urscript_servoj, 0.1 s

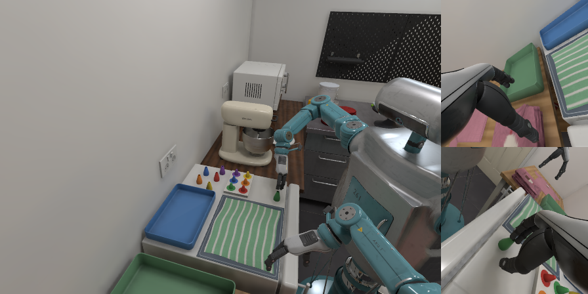R joints 79 99 -93 133 106 -45 -50, 301 -309 70, 0 0 -100, 34 94 0, 44, tips 15 18 124, 21 76 125, 4 76 125. L joints 103 42 -101 138 40 -89 100, 446 130 150, 17 0 -99, -99 0 -17, 96, tips 15 12 123, 21 -106 124, 4 -106 125. Torso joints 302. Base. Camera 700 506 776, -12 -85 -51, -99 12 2
servoj([1.3789, 1.7248, -1.6239, 2.3142, 1.8510, -0.7778, -0.8754]) # right
rq_move(139) # right
set_thumb([0.015, 0.018, 0.124]) # right
set_index([0.021, 0.076, 0.125]) # right
set_middle([0.004, 0.076, 0.125]) # right
servoj([1.7926, 0.7344, -1.7715, 2.4067, 0.7039, -1.5449, 1.7431]) # left
rq_move(0) # left
set_thumb([0.015, 0.012, 0.123]) # left
set_index([0.021, -0.106, 0.124]) # left
set_middle([0.004, -0.106, 0.125]) # left
set_torso([0.302])
set_base([0.000, 0.000, 0.0000])

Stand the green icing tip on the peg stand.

servoj([1.3739, 1.6464, -1.5998, 2.3317, 1.7686, -0.7649, -0.7385]) # right
set_thumb([0.016, 0.017, 0.124]) # right
set_index([0.021, 0.077, 0.125]) # right
set_base([0.000, 0.000, 0.0001])
